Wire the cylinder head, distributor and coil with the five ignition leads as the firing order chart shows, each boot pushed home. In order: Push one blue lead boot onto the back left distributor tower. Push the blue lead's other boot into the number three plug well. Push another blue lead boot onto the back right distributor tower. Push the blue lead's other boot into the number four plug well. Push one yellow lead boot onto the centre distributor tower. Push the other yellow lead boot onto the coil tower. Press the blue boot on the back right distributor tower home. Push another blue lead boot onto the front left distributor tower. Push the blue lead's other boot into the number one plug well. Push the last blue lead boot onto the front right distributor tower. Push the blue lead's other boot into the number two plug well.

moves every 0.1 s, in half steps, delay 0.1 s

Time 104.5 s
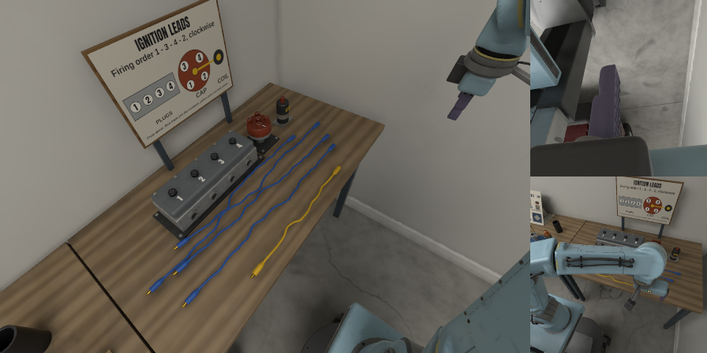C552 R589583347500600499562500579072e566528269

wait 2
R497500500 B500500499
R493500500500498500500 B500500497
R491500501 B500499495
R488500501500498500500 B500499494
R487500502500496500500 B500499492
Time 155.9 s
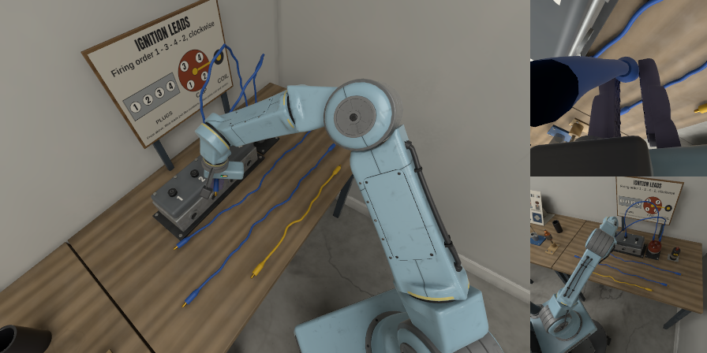C552 R455643357474596500595526515014e535559325

R532482563531484502500
R532484563531484502500
R531488561531482502500
R528488561531482502500
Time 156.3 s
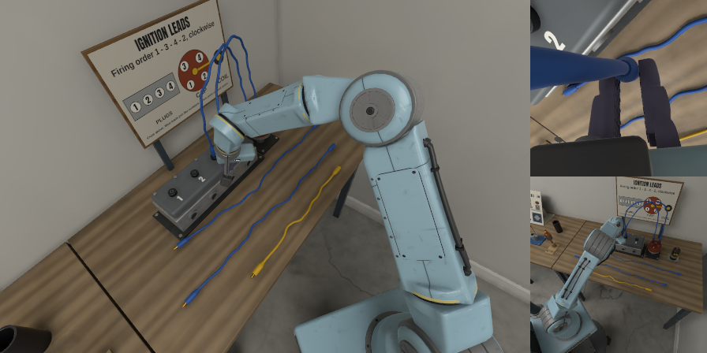C552 R462639370470594519591522534014e540556324

R527488559531482502500
R522490555531482502500
R521494554531482502500e516496501
R520494552531482502500e513496501
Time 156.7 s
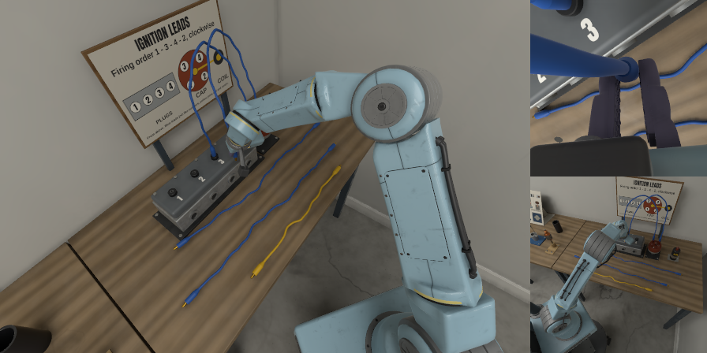C552 R467637383465587536585513551014e544554324

R517494549531484502500e506496498
R513496547531484502500e498498497
R509498547526486502500e493502500
R503502547517490503500
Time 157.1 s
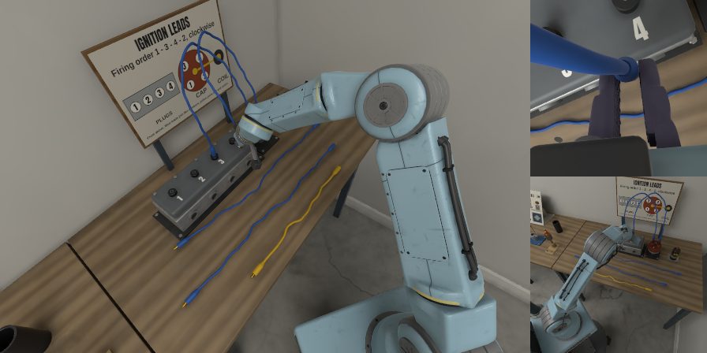C552 R470636394458577549578502563014e544554324

R497506541508494501500
R498506526504498499500
hold
hold
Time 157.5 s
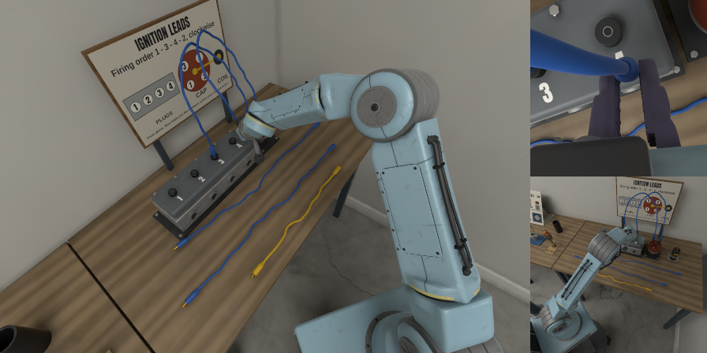C552 R470637400457574551576499565014e544557327

R500500500
hold
hold
hold
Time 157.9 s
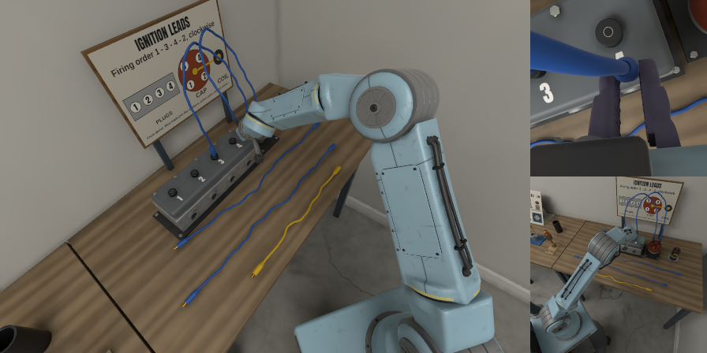C552 R470637400457574551576499565014e544557327

hold
hold
hold
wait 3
R484498509501500502500
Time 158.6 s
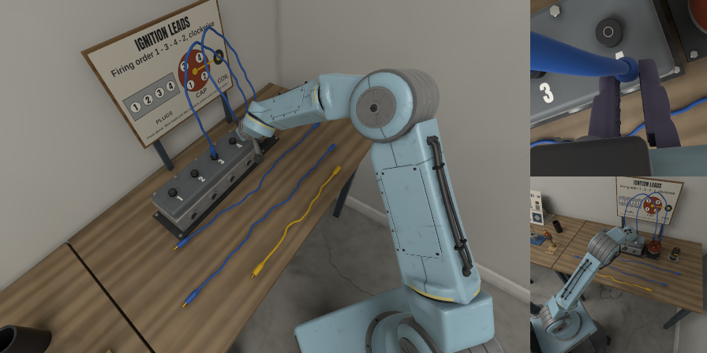C552 R470637400457574551576500565014e544557327

R470498516
R461500520502500503500
R462502522506500505500
R472508515505500504500
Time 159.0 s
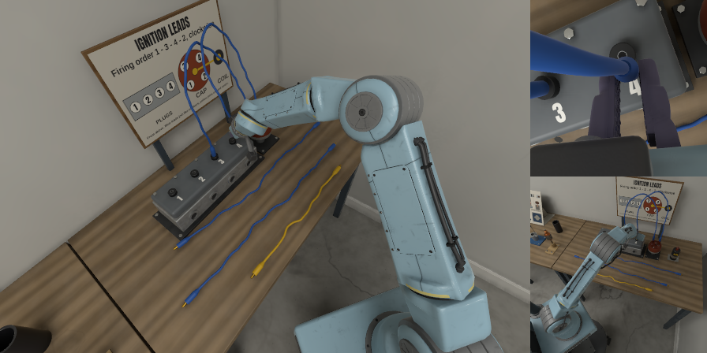C552 R462637404455572553576500565014e539562329

R486512508
R497514502
R498514501
R500516500
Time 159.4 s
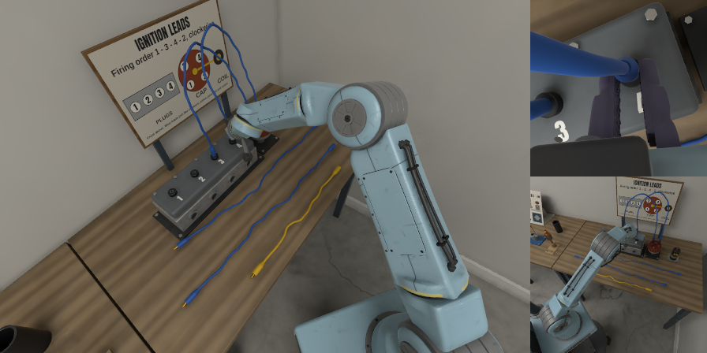C552 R460640405455571553576500565014e536564330

R500522500
R498534501
R498536501
R500534503
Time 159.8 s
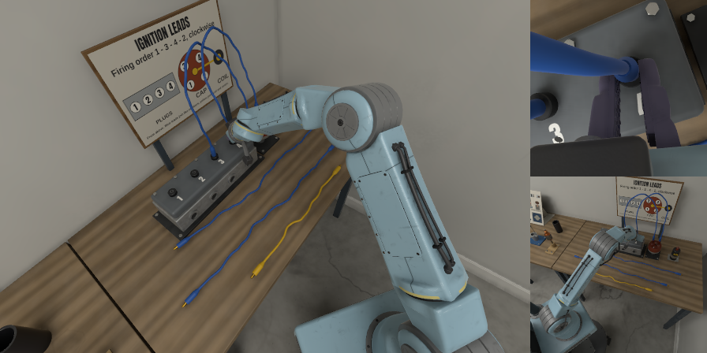C552 R460643405454570554576499565015e533564329

R500524503
R498512501
R498498501
R498496501
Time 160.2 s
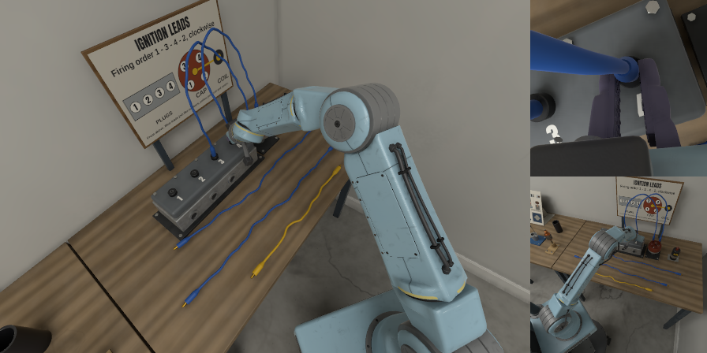C552 R460643405455571554576500565014e534565329

hold
hold
R500496500501500502510
R500496500501500502508
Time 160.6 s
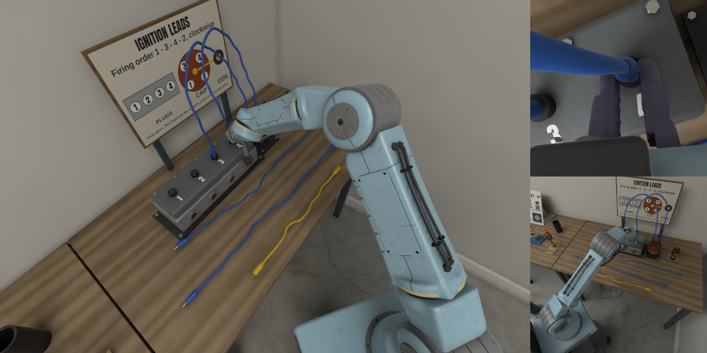C552 R460643405455572553576500565014e535565330

hold
hold
R507494490
R519480472
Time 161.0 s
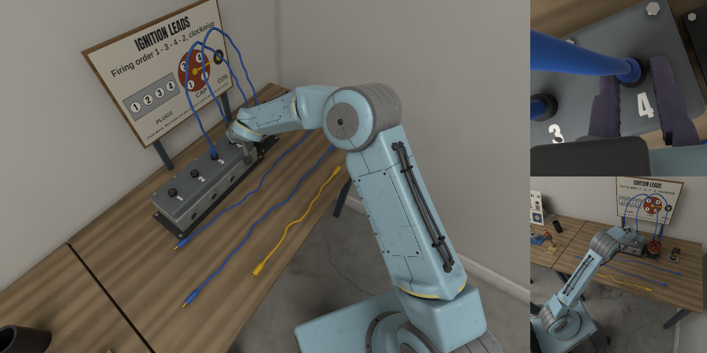C552 R461642404454571553576500565022e535563328

R526474457494504499500
R524480451482512498500
R521492453473516500509
R516498457468518500500
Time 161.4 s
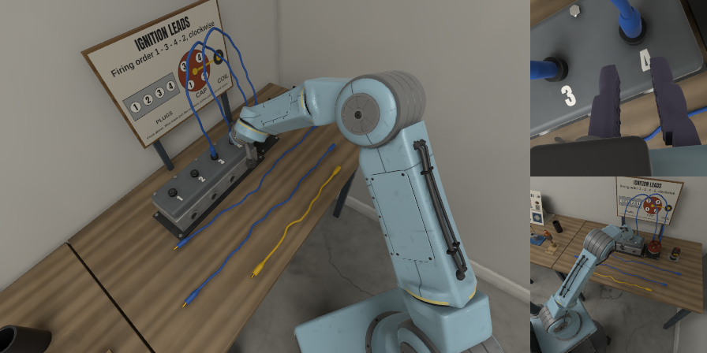C552 R465638395458576550580505560023e538557324

R511504460467520499500e531504512
R510506461467520499500
R512506458467520499500
R508508453467520499500
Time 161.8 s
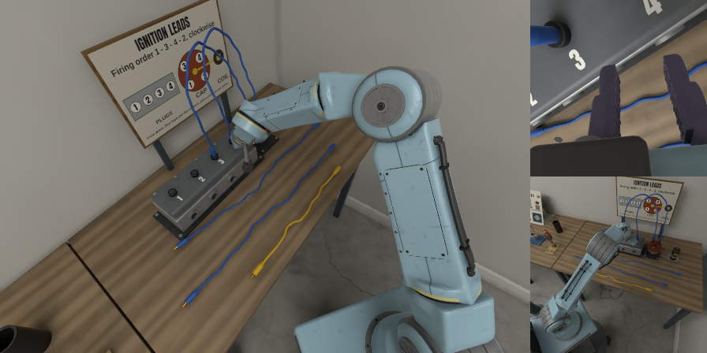C552 R468639386464586536588518544031e544556325

R509510450466520500500
R509512447467518501500
R510514444468518500500
R509514440467520499500
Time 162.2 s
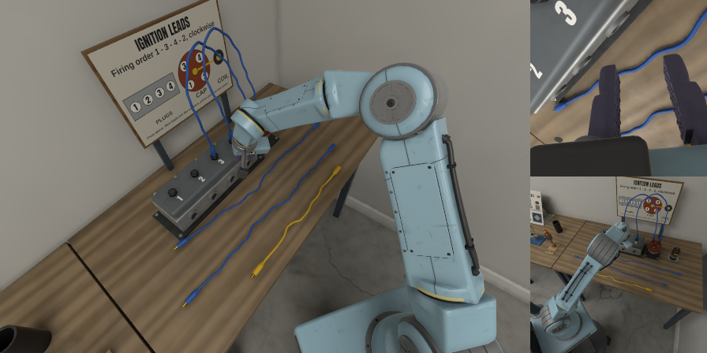C552 R470641373469593517594527523031e547555325

R508516438467520499500
R508516435467520499500
R507518434468518500500
R509518433468518500500e516504508
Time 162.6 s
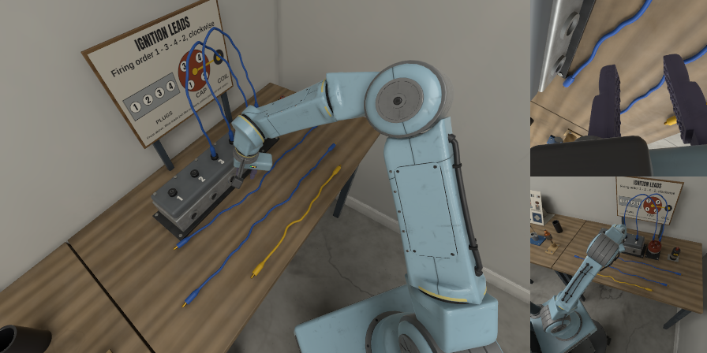C552 R472644361471596501596529503031e548555325

R510520431467520499500e517506510
R508520428467520499500
R507520427468520500500
R508520428468520500500
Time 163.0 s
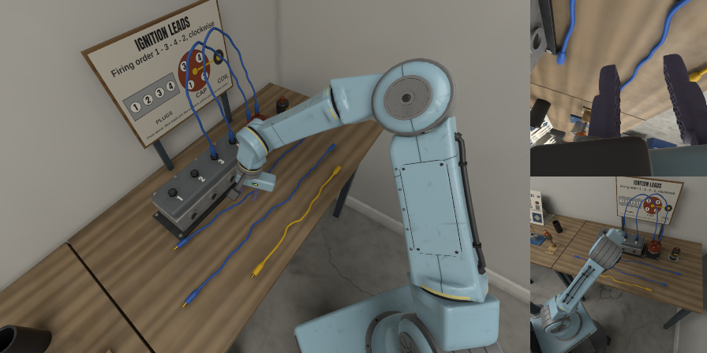C552 R474649343469593480594527479031e552555327

R508520428467518499500
R509520430468518500500
R508522431468520500500
R509522433468520500500
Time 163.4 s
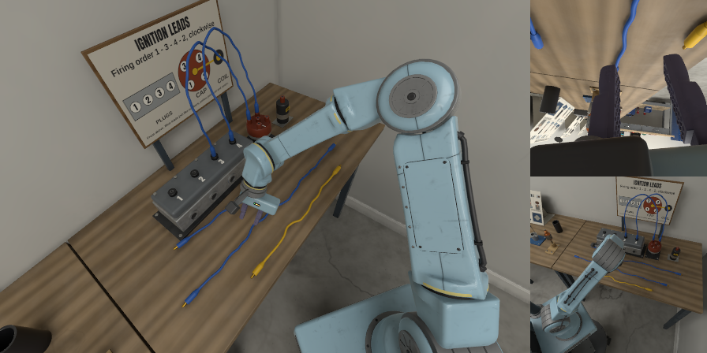C552 R476653327465586463589519459031e555558330

R508520438468520500500e524532530
R507520441467518501500e524538534
R507524444468518500500e520540532
R508528443470518499500
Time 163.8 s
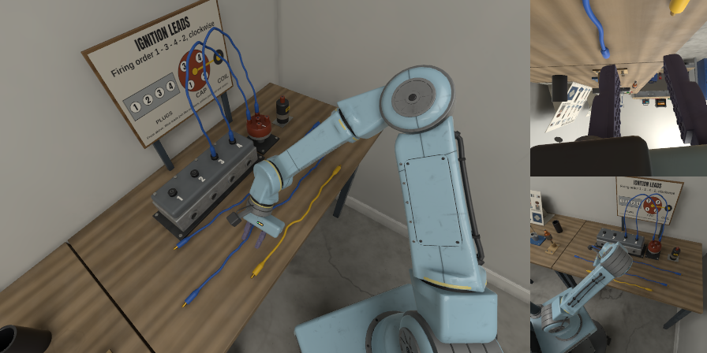C552 R477658313458576449582507443031e559565336

R508530453477514499500
R506536464487508499500
R504530478496502501500
R501514492
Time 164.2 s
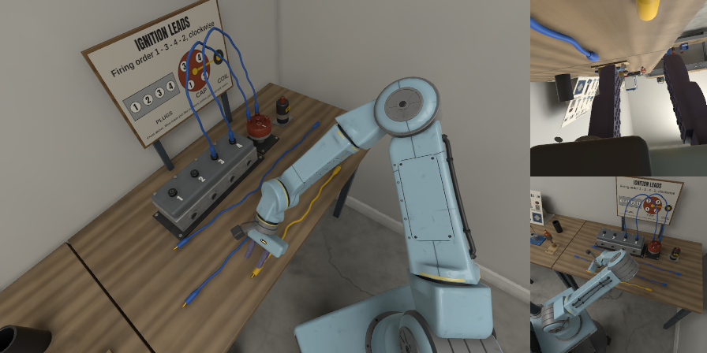C552 R478665305455570444578500437031e560573341

hold
hold
R507510493500500500491
R512522486
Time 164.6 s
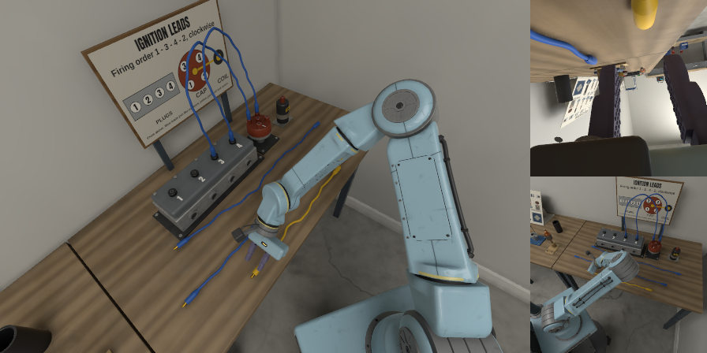C552 R479666304455570444578500437030e560574342

R512532489502498499500
R508536494
R505530497
R502522499
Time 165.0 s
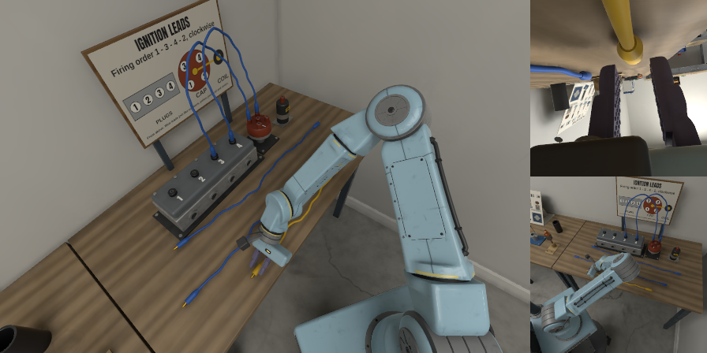C552 R481673303456570444578500438022e559579344

R500512500
R500504500
hold
R500500500500500500478
hold
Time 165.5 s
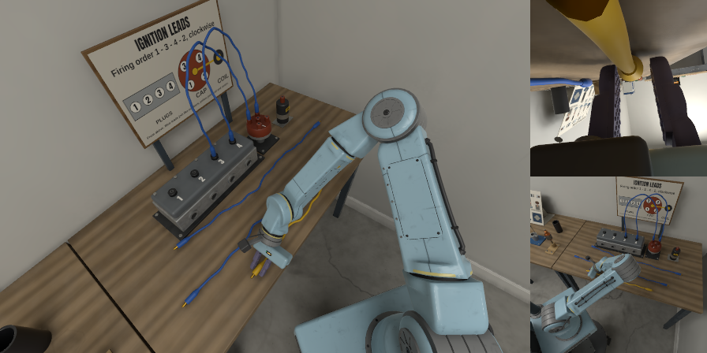C552 R481675303456570444578500438022e558580345

hold
hold
hold
hold
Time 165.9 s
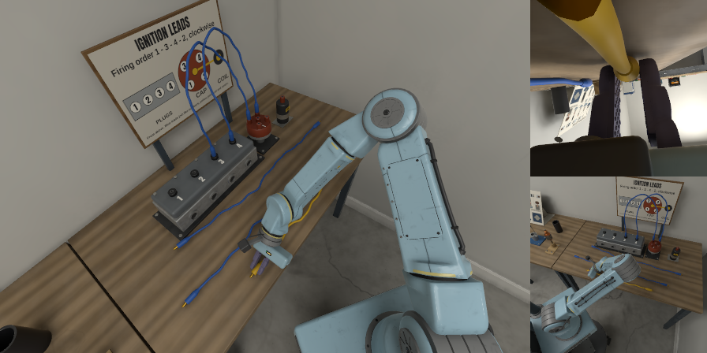C552 R481675303456570444578500438015e558580345

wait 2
R500478507
R503456518504498499500
R506446533512492499500
R506448547520488498500
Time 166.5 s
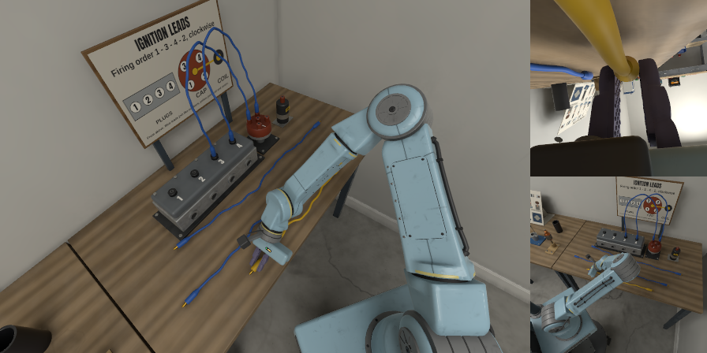C552 R482669305457572446579502439015e560572340

R508454556526484499500e503438459
R509462555529482499500e501450463
R509468562532480500500e496454463
R509468565530480498500e495460465
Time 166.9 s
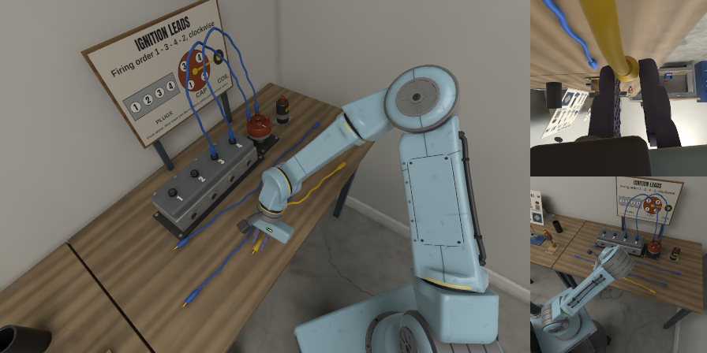C552 R483659318463582456586512451015e560559332

R510470569530482498500e495466469
R510470574530482498500e497472475
R509470579532480500500
R509474582532482500500
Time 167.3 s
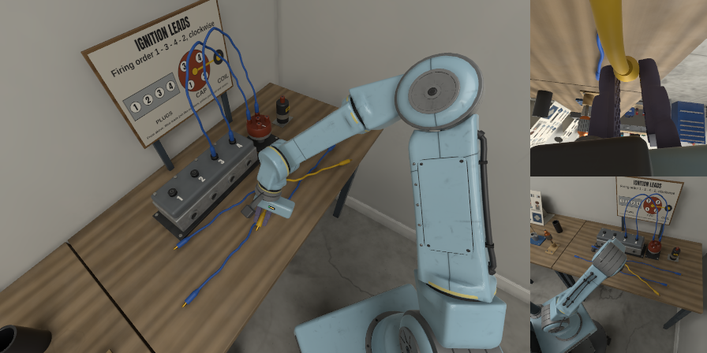C552 R485653331469590469592520466015e560554327

R510476584530482498500
R510474586530482498500
R509476589530482498500
R510478591532482500500
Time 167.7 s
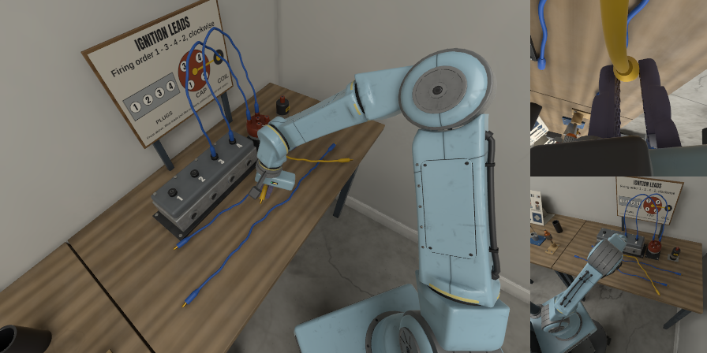C552 R488647352473596489596525487015e559551324

R510480591532482500500
R509480592532482500500e501510509
R507482590532482500500e502514513
R509484592532482500500e500514514
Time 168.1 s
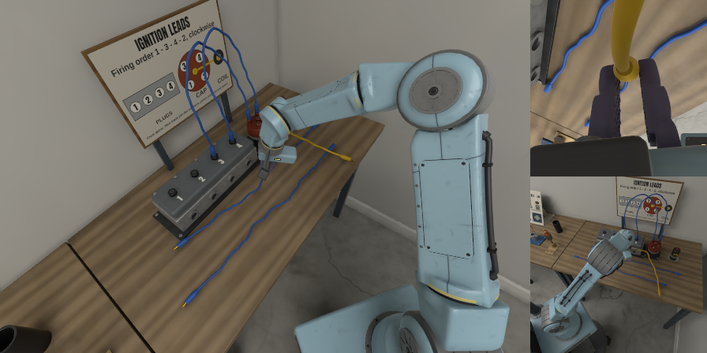C552 R490642373474596507596526508015e560553326

R507486590530482498500e498514514
R505488587530482498500e499516516
R506490584533482499500e500518517
R504490583532482500500e502520516
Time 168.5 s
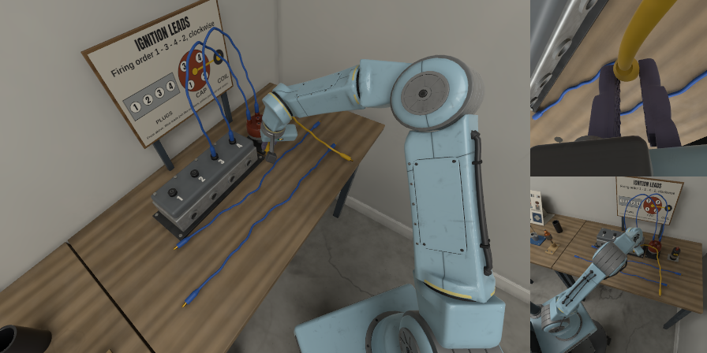C552 R491639392473593525594520527015e560557329

R502492579532480500500
R503494577532480500500
R502494569532482500500
R500496569532482500500
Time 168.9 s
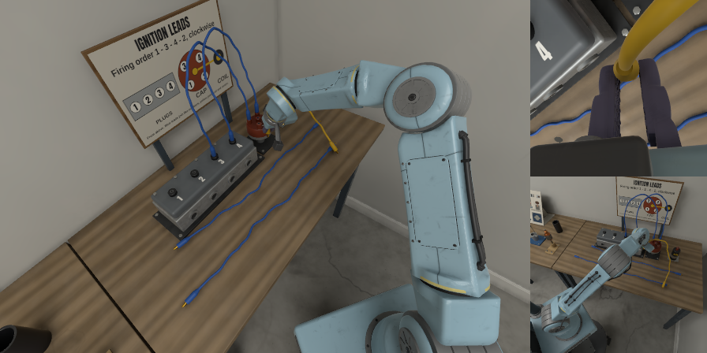C552 R492637409468585542589511545015e560562333

R496498567530482501500
R496502567524486500500
R493506559516492501500
R488508545508496501500
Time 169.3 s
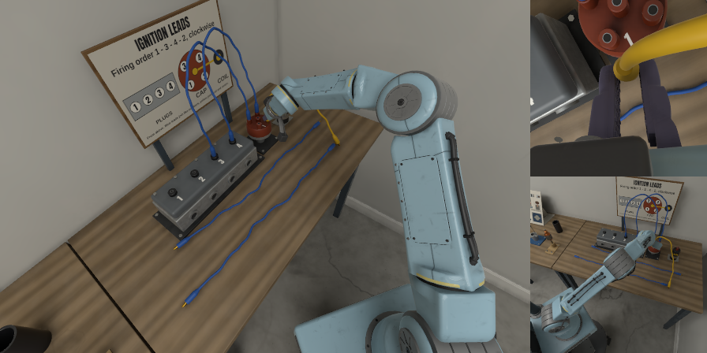C552 R492637424463576554583501556015e559570339

R493504525
R497500507
hold
hold
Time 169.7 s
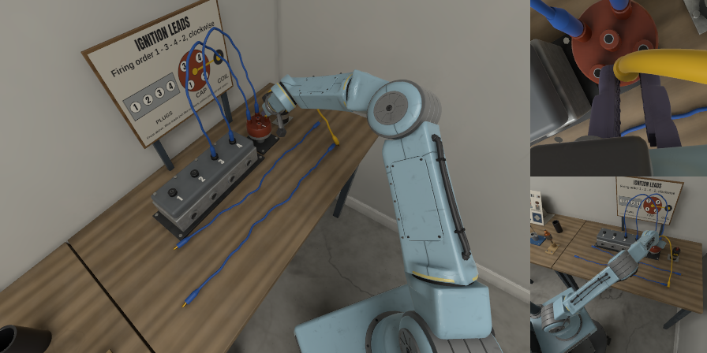C552 R490638429462574555582500557015e558572341

hold
hold
hold
hold
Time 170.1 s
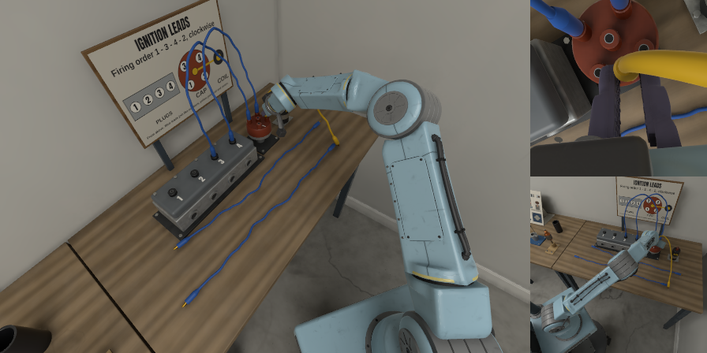C552 R490638429462574555582500557015e558572341

hold
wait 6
R486498508
R473496517503500500500
R466500521504500502500
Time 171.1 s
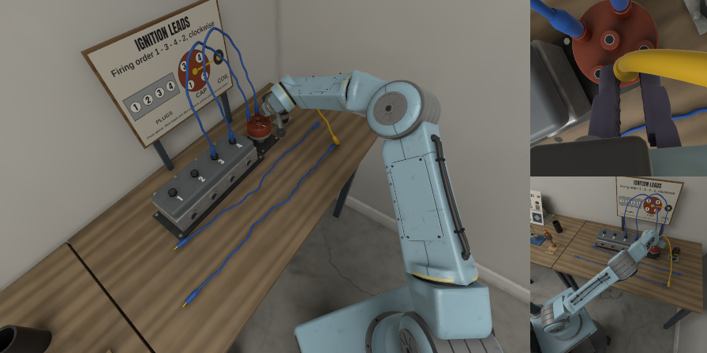C552 R488637430462574555582500557015e556575342

R469502519504500502500
R478508513504500502500
R487512506
R497512502
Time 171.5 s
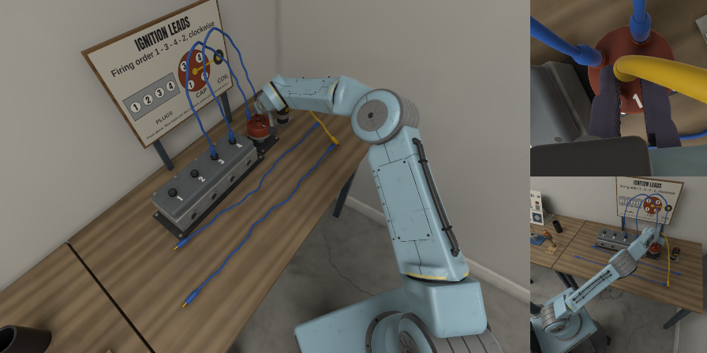C552 R482639433461572557582500557015e552579343

R500514503
R500516500
R500524500
R500536500
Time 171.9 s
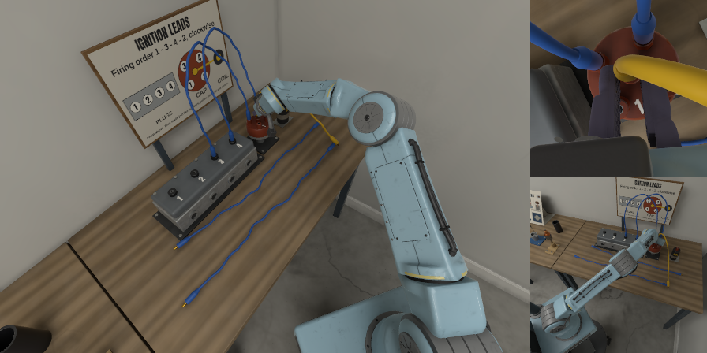C552 R482641433460571558582500557015e551580344

R498536501
R498534501
R498524501
R498512501
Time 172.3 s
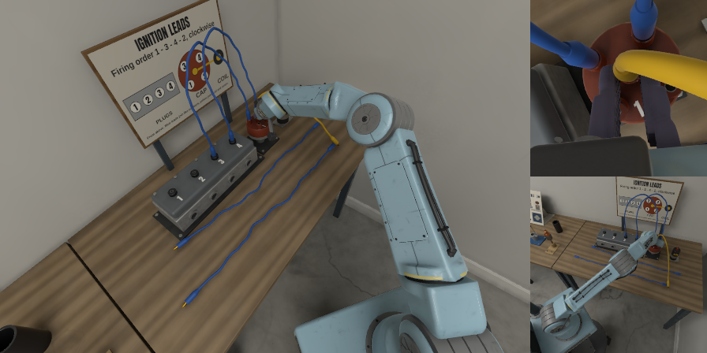C552 R482644433460570559582499557014e551580344

R498500501e509508506
R498496501e509508506
Re504504502
hold
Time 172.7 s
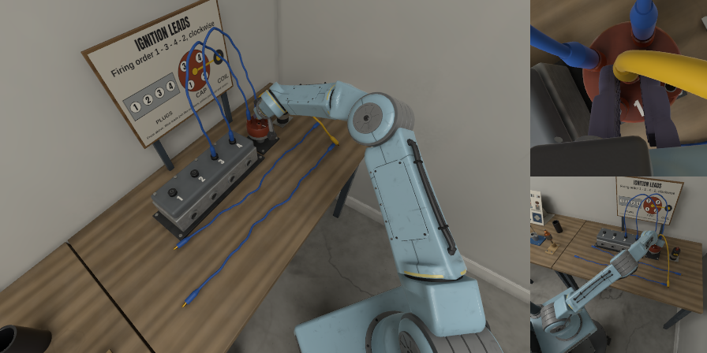C552 R482644433461572557582500557014e552581344

hold
R500500500
hold
hold
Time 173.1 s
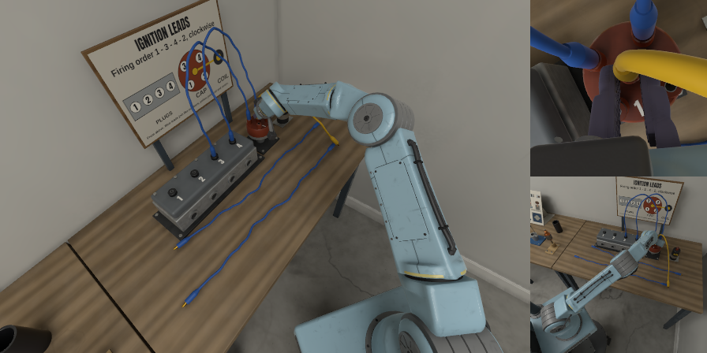C552 R482644433461572557582500557014e552581344

hold
R500500500500500500510
R500500500500500500508
hold
hold
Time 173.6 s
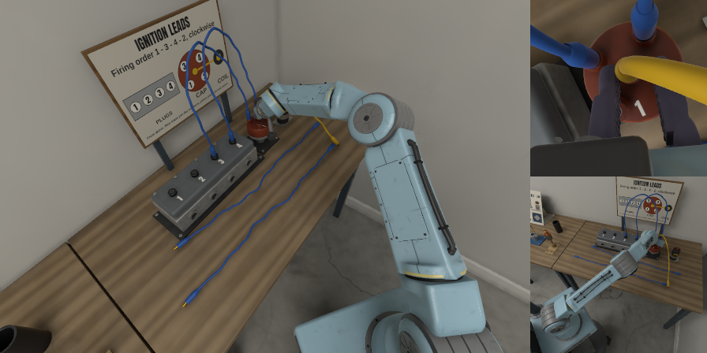C552 R482644433461572557582500557023e552581344

R504494495
R515482480
R532472465499498498509
R553472460498494497500
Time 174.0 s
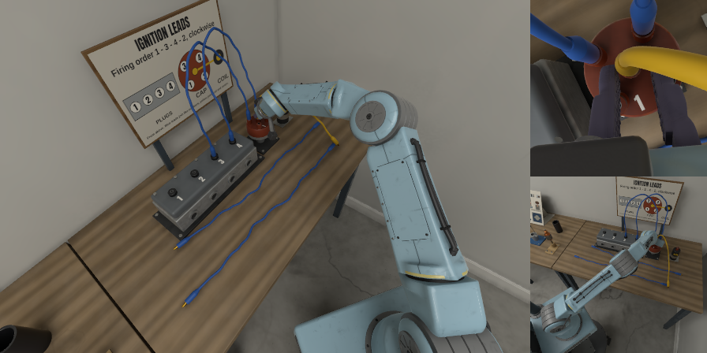C552 R484642431461572557582500557022e553578343

R568486464494488492500
R575500474491480487500
R576510483488474484500
R584520487486472483500
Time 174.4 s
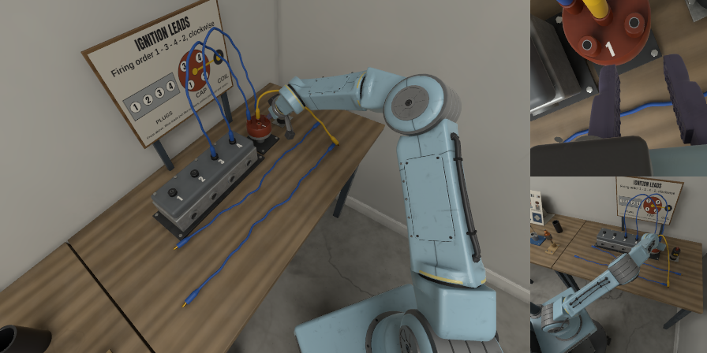C552 R499639423460578549575496566031e571571340

R592524489487474482500
R596530491488474484500
R595532489490476485500e568530503
R596532491490478485500
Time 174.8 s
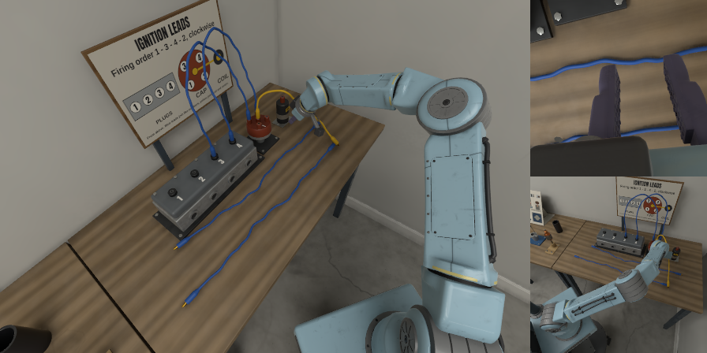C552 R520644421463586534560495580031e587577341

R596532491490476485500
R596534491490476485500
R598538490488478484500
R595538489488478484500
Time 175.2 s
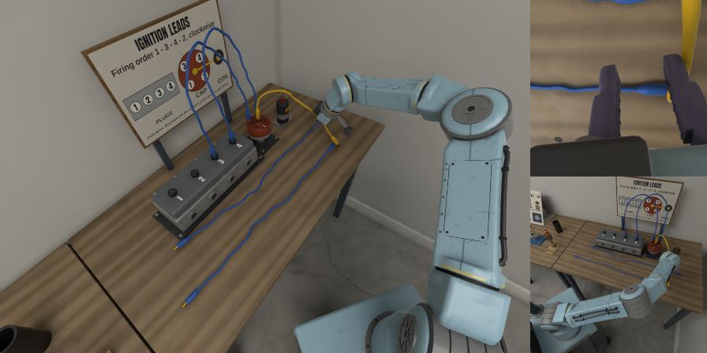C552 R541652419468592521544495590031e598581340

R590538488488476484500
R582540488488476484500
R562540491491480487500e518526505
R537538496494488492500
